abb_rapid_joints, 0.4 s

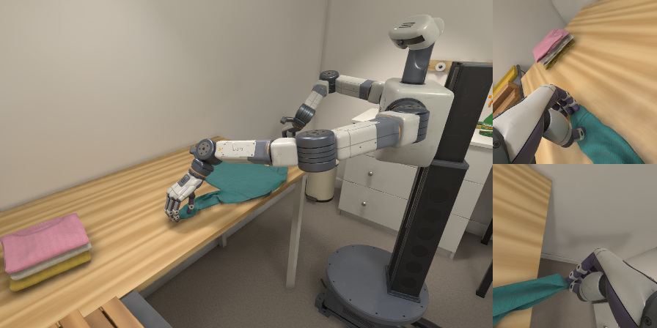R joints 96 33 -111 115 -122 95 -50, 510 -157 804, 0 0 -100, 71 -70 0, 0, tips 13 39 125, 22 50 126, 3 49 126, -12 47 121, -27 49 109. L joints 84 50 -96 58 57 -63 72, 692 526 796, 1 0 -100, -61 -79 -1, 32, tips 15 -24 124, 21 -70 125, 4 -70 125, -12 -71 122, -27 -73 109. Torso joints 577. Base. Camera 232 1142 1315, 33 -85 -42, -93 -36 1
T_ROB_R: MoveAbsJ [95.7,32.5,-111.1,115.3,-122.2,95.2,-49.6], vmax, fine, tool0;
T_ROB_R: g_MoveTo 0.0;
T_ROB_R: Set_thumb [13.4,39.3,124.6];
T_ROB_R: Set_index [22.3,49.9,125.6];
T_ROB_R: Set_middle [3.4,48.9,125.6];
T_ROB_R: Set_ring [-12.4,46.9,121.4];
T_ROB_R: Set_little [-27.1,49.2,109.3];
T_ROB_L: MoveAbsJ [84.0,50.0,-96.5,57.5,56.6,-62.9,72.4], vmax, fine, tool0;
T_ROB_L: g_MoveTo 31.6;
T_ROB_L: Set_thumb [14.6,-23.8,124.1];
T_ROB_L: Set_index [21.3,-70.1,125.1];
T_ROB_L: Set_middle [4.0,-70.5,125.1];
T_ROB_L: Set_ring [-12.3,-71.3,121.9];
T_ROB_L: Set_little [-27.1,-73.1,109.1];
Set_torso [577.5];
Set_base [0.0,0.0,0.0];

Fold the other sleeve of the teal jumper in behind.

T_ROB_R: MoveAbsJ [95.7,32.5,-111.1,115.1,-122.1,95.2,-49.7], vmax, fine, tool0;
T_ROB_R: g_MoveTo 0.6;
T_ROB_R: Set_thumb [19.5,75.6,105.4];
T_ROB_R: Set_index [18.2,28.5,115.5];
T_ROB_R: Set_middle [4.9,38.6,119.8];
T_ROB_R: Set_ring [-12.4,46.8,121.4];
T_ROB_R: Set_little [-27.0,49.1,109.3];
T_ROB_L: MoveAbsJ [83.9,50.5,-96.5,59.1,56.3,-63.4,73.4], vmax, fine, tool0;
T_ROB_L: g_MoveTo 19.6;
T_ROB_L: Set_thumb [14.8,-30.0,124.1];
T_ROB_L: Set_index [21.2,-64.0,125.2];
T_ROB_L: Set_middle [4.0,-61.9,125.1];
T_ROB_L: Set_ring [-12.3,-60.9,122.0];
T_ROB_L: Set_little [-27.2,-64.4,109.2];
